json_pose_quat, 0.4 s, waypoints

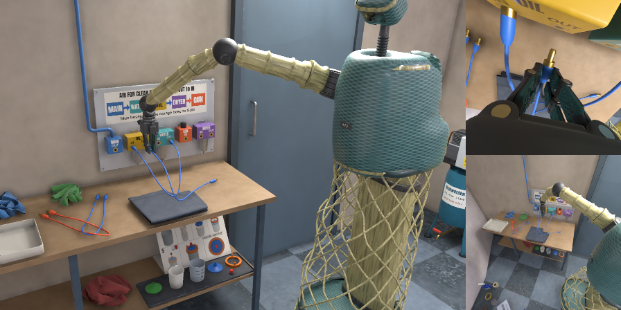R 772 -732 1007, -1 1 -100, -100 2 1, 16. Base. Camera 1497 1191 1774, -50 -79 -36, -85 52 3
{"arm": {"position": [0.772, -0.732, 1.007], "rotation": [0.003, -0.700, 0.714, 0.007], "gripper": 0.016}, "base": [0.000, 0.000, 0.000]}

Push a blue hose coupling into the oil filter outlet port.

{"arm": {"position": [0.773, -0.735, 1.008], "gripper": 0.000}}
